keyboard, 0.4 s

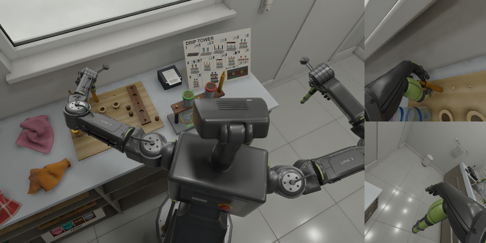R 602 806 628, -1 100 0, 93 1 37, 96, tips 15 -12 123, 21 106 124, 4 106 125, -13 107 122, -28 104 102. L -473 1020 830, 0 100 0, 72 0 -69, 25, tips 15 -26 124, 24 -66 125, 7 -65 125, -10 -41 66, -22 -39 59. Base. Camera 1941, 2 85 52, 100 -3 0

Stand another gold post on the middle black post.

L> x11 thumb 0 -2 0 index 0 5 0 middle 0 5 0
